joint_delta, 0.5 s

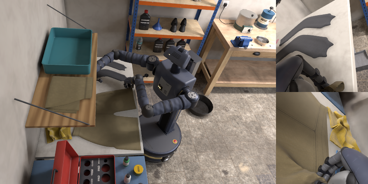R joints 76 59 -77 82 89 -50 -22, 644 -344 822, 13 -8 -99, 78 62 5, 2, tips 16 40 123, 22 56 125, 4 57 124, -13 53 122, -27 55 109. L joints 84 -12 -91 105 66 -59 33, 249 -255 833, 0 0 -100, -1 100 0, 0, tips 14 -37 124, 21 -51 126, 8 -51 125, -13 -47 122, -28 -49 109. Torso joints 553. Base. Camera 1112 750 2204, -47 -49 -73, -80 58 13

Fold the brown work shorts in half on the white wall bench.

R504525485598335556606498t501517492i499490496m500496498r500501500l500501500 L522528535518550487461501t507460478i498523488m497511494r500500500l500499500 B500500500
